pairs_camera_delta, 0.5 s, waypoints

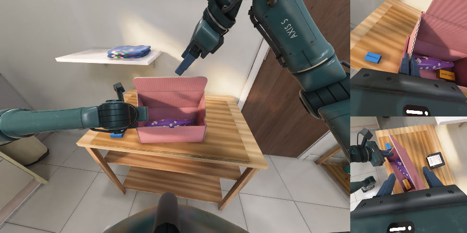R 24 -165 355, -51 35 79, 25 -81 53, 74. L -149 -9 483, -4 -3 100, 100 -6 4, 2. Base. Head -3 39. Camera 451, 0 -78 -63

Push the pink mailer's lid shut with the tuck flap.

R: position x=-37 y=-23 z=+70 rotation rx=-0.6 ry=-7.6 rz=-13.2 | L: position x=+0 y=+0 z=+1 rotation rx=-0.3 ry=-0.1 rz=+0.2 grip=+2 | base forward=+0 left=+0 turn_left=+0.0
